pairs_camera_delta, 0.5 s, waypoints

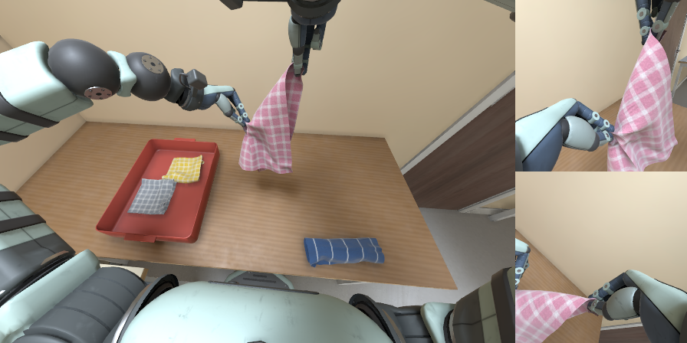R 75 -187 307, 11 51 85, 25 -84 47, 0, tips 15 34 105, 21 42 105, 5 33 103, -8 36 46. L -33 -124 414, 61 61 50, -34 78 -53, 0, tips 11 -33 105, 21 -39 105, 4 -43 105, -8 -36 47. Base. Head 5 55. Camera 638, 0 -57 -82

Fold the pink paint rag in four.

R: position x=+0 y=+0 z=+0 thumb thumb_x=+0 thumb_y=+22 thumb_z=-10 index index_x=-5 index_y=-13 index_z=-5 middle middle_x=-1 middle_y=-5 middle_z=-3 ring ring_x=+0 ring_y=-1 ring_z=+1 | L: position x=+0 y=+0 z=+0 thumb thumb_x=+2 thumb_y=+0 thumb_z=-2 index index_x=+0 index_y=-8 index_z=+1 middle middle_x=+2 middle_y=-9 middle_z=+0 ring ring_x=+0 ring_y=+1 ring_z=+3 | base forward=+0 left=+0 turn_left=+0.0
